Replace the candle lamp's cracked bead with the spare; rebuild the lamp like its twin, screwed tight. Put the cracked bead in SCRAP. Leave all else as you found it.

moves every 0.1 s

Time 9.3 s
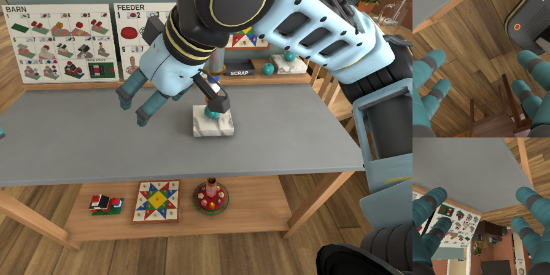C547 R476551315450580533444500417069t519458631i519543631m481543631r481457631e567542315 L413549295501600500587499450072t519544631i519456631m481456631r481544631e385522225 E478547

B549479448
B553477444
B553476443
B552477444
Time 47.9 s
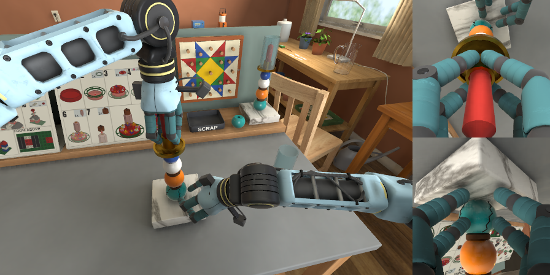C538 R489613321439570536448499414023t518481630i519520630m481520631r481480631e598576290 L478567329500600501502501400000t519507629i519491630m481490630r481509630e424531278 E489538

L499499499500423500500t499492496i500514493m500515493r500488494
L499499499500419500500t499491496i500515493m500516492r500486493
L499498499500418500500e502489495
L499498499500418500500
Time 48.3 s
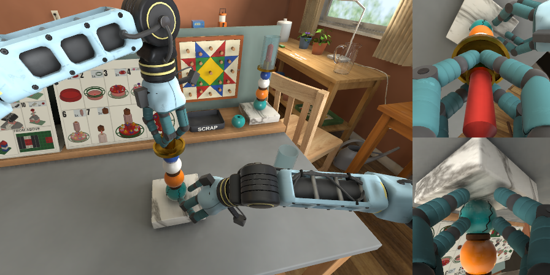C538 R489613321439570536448499414023t518481630i519521630m481520631r481480631e598576290 L478567329500600500577500436000t519506629i519492630m481491630r481508629e424529277 E489538

L499498499500418500500m500515493r500487494
L499498498500418500500
L499498498501417500500
L499498498501417500500e503487493
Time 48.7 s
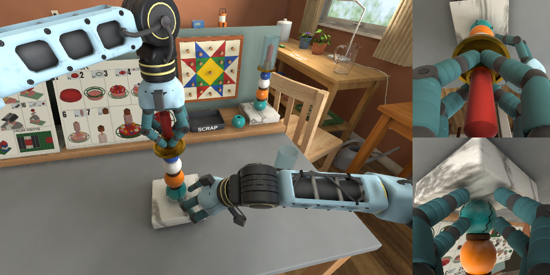C538 R489613321439570536448499414023t518481630i519521630m481520631r481480631e598576290 L478567329500600500600500509000t519506629i519492630m481491630r481508630e425526275 E489538

L499499498500417500500
L499498498500418500500
L500498498500418500500
L500498498500418500500
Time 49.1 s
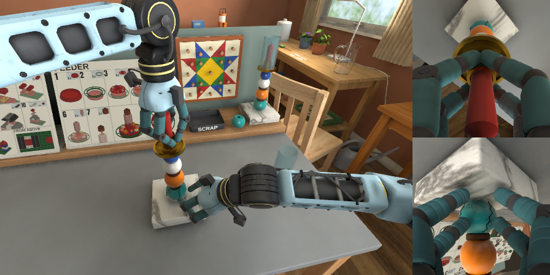C538 R489613321439570536448499414023t518481630i519520630m481520631r481480631e598576290 L478567329500600500556500583000t519506629i519492630m481491630r481509630e426522273 E489538

L500498498500418500500e507487492
L500499498500418500500
L500499499500418500500
L500498499500418500500
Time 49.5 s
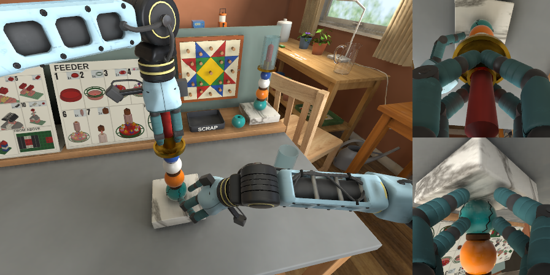C538 R489613321439570536448499414023t518481630i519520630m481520631r481480631e598576290 L478567329500600500460500592000t519506629i519492629m481491630r481509630e428518271 E489538

L500499499500418500500
L499499499500418500500e511486491
L499499499500418500500
L499499499500418500500
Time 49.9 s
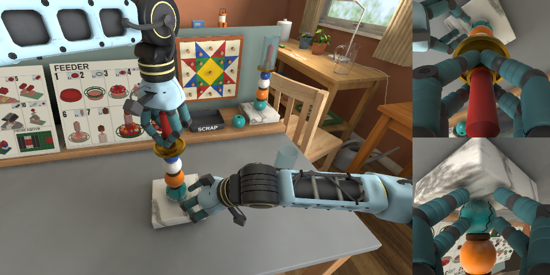C538 R489613321439570536448499414023t518481630i519520630m481520631r481480631e598576290 L478567329500600500403500526000t519506629i519492630m481491630r481509630e431514268 E489538

L500498499500423500500
L499497499500443500500
L499495499
hold
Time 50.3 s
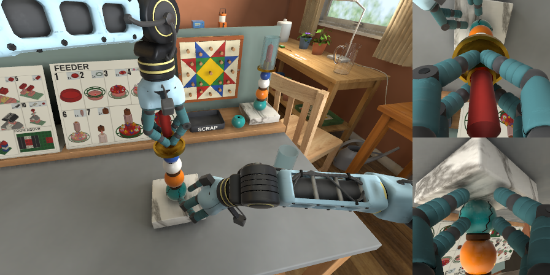C538 R489613321439570536448499414023t518481630i519520630m481520631r481480631e598576290 L478566329500600500405500468000t519506629i519492630m481491630r481509630e434511266 E489538

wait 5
L500499500
hold
hold
L500500500
hold
hold
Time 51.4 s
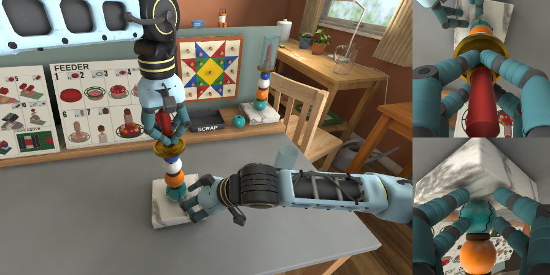C538 R489613321439570536448499414023t518481630i519520630m481520631r481480631e598576290 L478566329500600500406500466000t519506629i519492630m481491630r481509630e434511266 E489538

R500501500 L500491499t499489494i500518490m500519490r500481490
R500498499 L498483498m500520490
R503491497 L487478496500503500500t499488494m500520489r500480489
R507482495m500501500r500499500 L474478493500507500500i500519489
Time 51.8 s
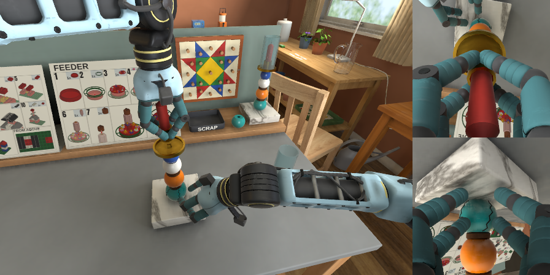C538 R489612320439571536448500414026t518479631i519521631m481520631r481480631e598576290 L476561329500600500405500468000t519505629i519493629m481492630r481508630e434510265 E489538

R512469492500500498500t500494501i500506501m500506501r500494501 L455484488500512500500
R514460491498500495500t500484501i500516501m500516501r500484501 L440493484500516500500
R513452492495500491500t500478500i500522500m500522500r500478500 L431504482500518500500
R511447493493500488500i500519499m500519499r500481499 L428514482499519500500e440508480
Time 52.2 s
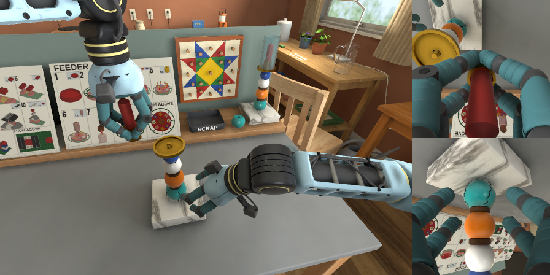C538 R493602319442573535448500415052t518465632i519533632m481533632r481467632e600570290 L461559325500600501402500481000t519505629i519493629m481492630r481508629e421508259 E489538

R508445495491500485500m500512499r500488499 L430525483499518500500e441515481
R506446495489500483500 L434533483499518500500t499490495i500518490m500519490r500481490e444521482
R505447495489499481500i500502500 L437541484500517500500e445529483
R504447495488499481500 L440545484500517501500e449532483
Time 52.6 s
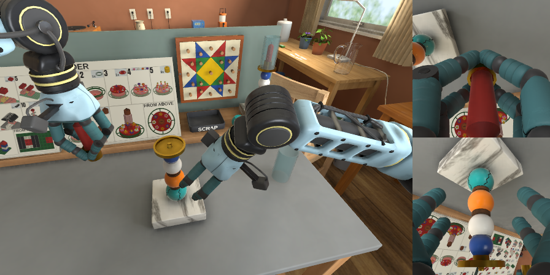C538 R496583317458587526448500415072t518456631i519544631m481544631r481456631e593561296 L437570320501600500400501503000t520505629i519493629m481493629r481508629e402514253 E489538

R502448496489500481500 L442548485500516501500e452537484
R499451498489501481500 L443548485500516501500e456539483
R493457503489503482500 L444548485500515500500i500517491m500517491r500482491e459544482
R485464508489505482500e448461511 L443548485500515500500e464543480
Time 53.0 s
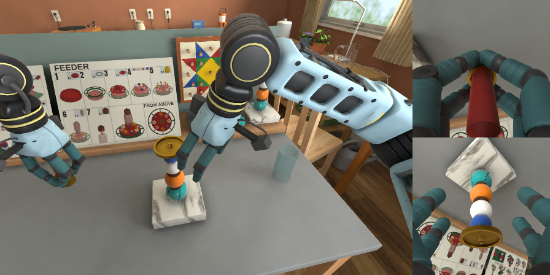C538 R496569317476596515447500415072t518456631i519545631m481544631r481456631e580549303 L419585316501600500402501521000t520505629i519493629m481493629r481508629e387526247 E489538

R474475514489508484500e444458506 L443548485500515501500e469541478
R466485519490511485500e440458501 L444547486500515501500e474540478
R461493523491513487500e437465497 L451542487500513501500t499491496i500516492m500516492r500483492
R460498525493513489500e436472493 L460534489500511501500
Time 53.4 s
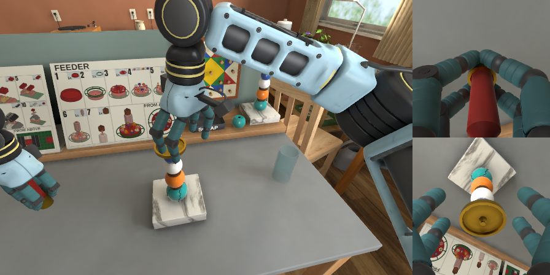C538 R486564323494600504438499422072t518456631i519545631m481544631r481456631e562537304 L402600312501600500407501536000t520505629i519492629m481493630r481508630e378539240 E489538

R467501522495511493500e446482493 L473523492500508501500
R476501516497508495500 L485513495t499492496i500515492m500515492r500484492
R487501510499505498500 L494505497t499493497i500514493m500513493r500486493
Lt499494497i500512494m500512494r500488494
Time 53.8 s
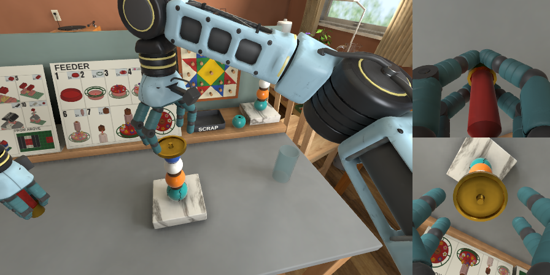C538 R479565328500600500431500427072t518456631i519545631m481544631r481456631e548532302 L397605311500600500409500541000t520505629i519492630m481493630r481508630e376543237 E489538

Lt499495498i500511495m500511495
Lm500510495r500489495
Li500510495r500489495
Lt499495498i500510496m500509496
Lt499496498i500509496r500490496
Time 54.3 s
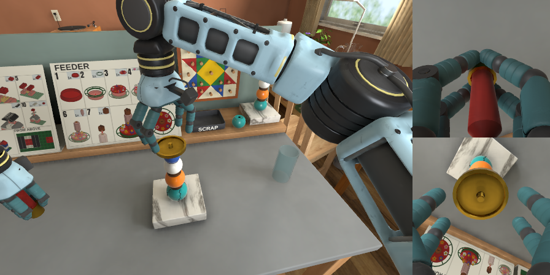C538 R478565329500600500431500428072t518456631i519545631m481544631r481456631e546532302 L396605311500600500409500541000t520506629i519492630m481493630r481508630e376543237 E489538

Lm500508496r500491496
R503500499 Li500508496
R504500499 L503499499t499497499i500508497m500507497r500492497
hold
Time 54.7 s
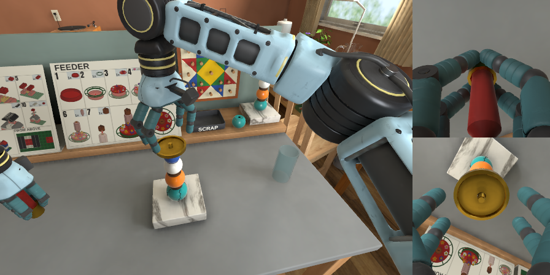C538 R478565329500600500431500428072t518456631i519545631m481544631r481456631e547532302 L397605311500600500409500541000t520506630i519492630m481492630r481509630e376543237 E489538

Lt499496498i500509496m500508496r500491496
hold
L501498499t499497499i500507497m500506497r500493497
hold
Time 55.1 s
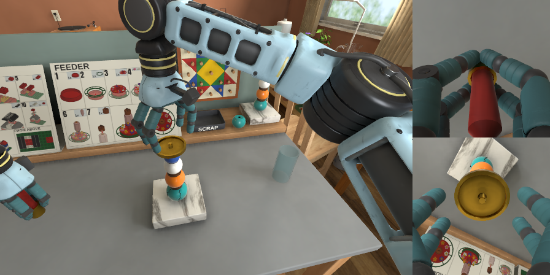C538 R478565329500600500431500428072t518456631i519545631m481544631r481456631e547532302 L397605310500600500409500541000t520506630i519492630m481492630r481509630e376543237 E489538

Lm500507497r500492497
R502502499 L501500499
R502509499 L501508499i500506497m500506497r500493497
R501516498 L501518499t499498499i500505498m500505498r500494498
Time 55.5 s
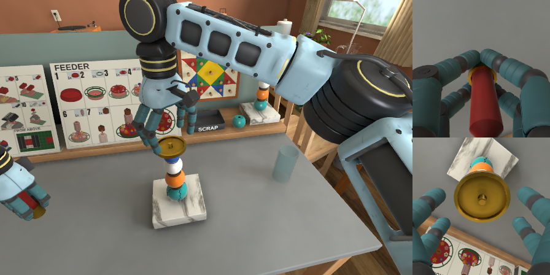C538 R479566329500600500431500428072t518456631i519545631m481544631r481456631e547533302 L397606311500600500409500541000t520506630i519492630m481492630r481509630e376543237 E489538

R501520499 L501533499m500504498r500495498
R501519499 L501543498t499499499i500504498e498519506
R501513499 L501543498t499498500m500503499r500495498
Rt500507500i500493500m500492500r500508500 L501536498t499497499i500505498m500504498
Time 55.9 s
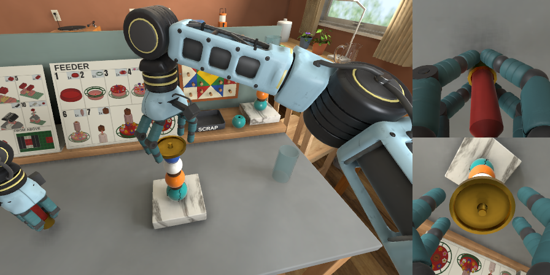C538 R478572329500600500431500428072t518456631i519545631m481544631r481456631e549535303 L397618310500600499409500541000t520507630i519491630m481492630r481509631e375547238 E489538

R501502498500499500500t500502500i500497500m500496500r500504500 L501522499t499495498i500508496m500508496r500491496
R502500499500498500500t500509499i500486499m500485499r500515499 L501511499i500508497m500507497r500492496
Rt500505500i500495500m500495500r500505500 L501504499500499500500t499503500i500501499m500500499r500499498
Rt500505500i500495500m500500501r500500501 L501501499500498500500t499515502i500489501m500488501r500511501
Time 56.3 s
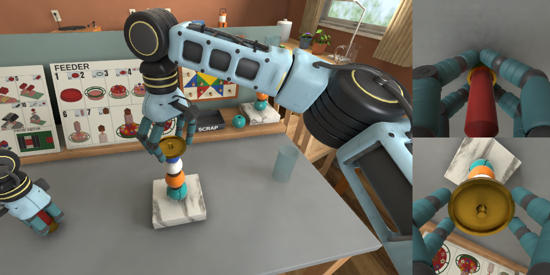C538 R478572329500600500432500427060t518462631i519538631m481538631r481462631e549536304 L397623310500600500409500540000t520506630i519491630m481492630r481509630e375549239 E489538

R501499500500499500500t500506500i500490499m500489499r500511499 Lt499521501i500482501m500481501r500518501
Rt500514498i500477496m500475496r500524496 L500500499t499520501i500481501m500481501r500518501
R501495499t500520496i500468492m500465491r500533491 L501494499500499500500t499511500i500488500
R501489498m500467491 L501486499t500504500i500495500m500495500r500505500
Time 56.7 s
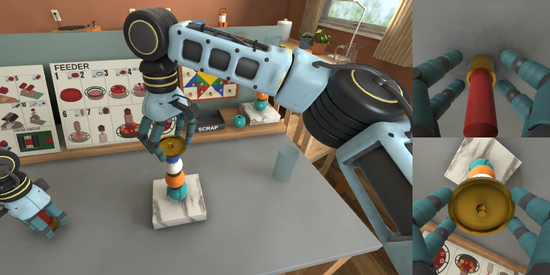C538 R478572329500600500432500426057t518464631i519537631m481537631r481464631e549536304 L397623310500600500408500539038t519528631i519474631m481474631r481526631e375550239 E489538

R502477498 L501472499
R505468497r500531492e495484493 L501458499t500499500
R515466494i500469492e508478491 L501447499
R529471490e525479492 L503443499
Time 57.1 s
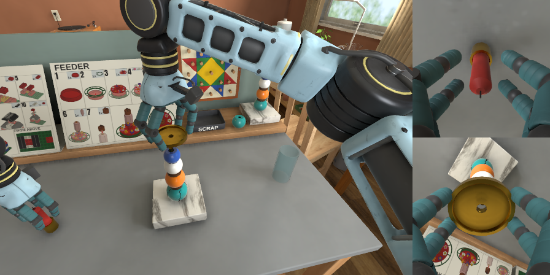C538 R481563328500600500432501426056t519464631i519537631m481537631r481464631e548531302 L397610310501600500408501539039t519528631i519472631m481472631r481528631e375547237 E489538

R547483484500501500500e546489496 L512445501
R560495480e561498497 L523450504
R566511478e569508496 L539454508
R565525478499501500500e569516493 L550457511
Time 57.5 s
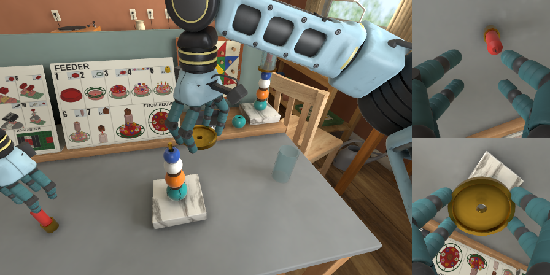C538 R495561323500600501432501427056t519464631i519537631m481537631r481464631e565529301 L402596312500600500408500538039t519527631i519472631m481472631r481528631e377542239 E489538

R557542480e562524493 L558459513500501500500
R548554483e554529492 L562460513
R539563486e544531493 L563461514
R534568487e538532492 L564461513
